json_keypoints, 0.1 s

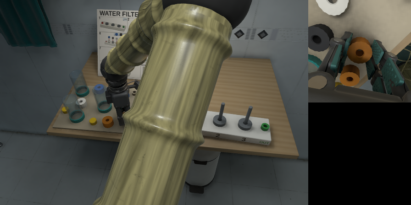R 663 39 36, -1 0 -100, -84 -55 1, 38. Base. Camera 159 -322 722, 63 29 -72, 36 -93 -6
{"arm": {"points": [664.3, 38.8, 156.2, 687.3, 54.6, 36.0, 639.1, 23.2, 36.4]}, "base": [0.0, 0.0, 0.000]}

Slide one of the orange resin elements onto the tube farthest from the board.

{"arm": {"points": [664.8, 35.6, 189.2, 687.5, 51.2, 69.1, 641.1, 20.0, 69.3]}, "base": [0.2, 0.0, 0.000]}
